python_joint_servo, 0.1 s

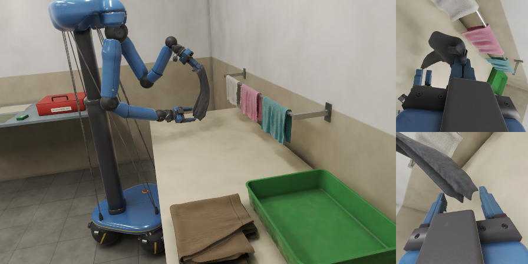R joints -22 -22 91 -154 -11 -162, 463 -84 135, 94 28 -18, 10 -74 -67, 70. L joints -32 20 126 -6 -101 59, 532 -46 425, 64 -29 -71, 28 -77 57, 7. Torso joints 787. Base. Camera 159 -1850 702, 17 92 -36, 97 -21 -7
right.servo_j([-0.377, -0.377, 1.594, -2.691, -0.194, -2.826])
right.gripper.move(0.070)
left.servo_j([-0.565, 0.342, 2.203, -0.097, -1.766, 1.024])
left.gripper.move(0.007)
torso.move(0.787)
base.move(0.000, 0.000, 0.000)

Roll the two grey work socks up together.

right.servo_j([-0.377, -0.378, 1.594, -2.693, -0.194, -2.824])
left.servo_j([-0.565, 0.341, 2.203, -0.096, -1.764, 1.027])
left.gripper.move(0.000)
